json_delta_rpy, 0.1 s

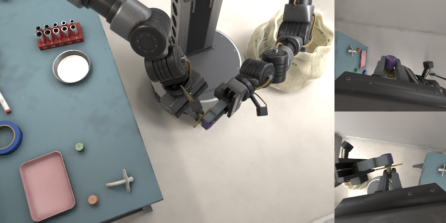R 529 -298 244, 36 30 -89, 43 -89 -13, 10. L 560 -282 250, 43 -90 7, -12 2 99, 27. Camera 787 -481 1076, -33 12 -94, 34 94 1

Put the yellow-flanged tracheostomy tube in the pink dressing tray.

{"right": {"grip": 0.00}, "left": {"position": {"x": 0.8, "y": 0.1, "z": -0.3}, "grip": 0.16}}
